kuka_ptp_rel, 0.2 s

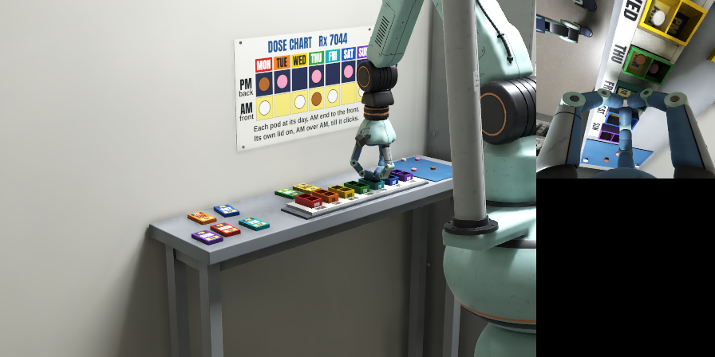R joints 11 25 119 2 28 -3, 403 -83 887, 1 -1 -100, 99 -16 1, 8, tips 0 -12 132, 10 5 133, -11 6 132. Torso joints 280. Base. Camera -861 1261 1416, 75 -60 -28, -63 -78 -2

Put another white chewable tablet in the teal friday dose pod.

PTP_REL {A1 -0.04, A2 0.30, A3 0.50, A4 0.04, A5 -0.82, A6 -0.01}
GRIP(0.0)
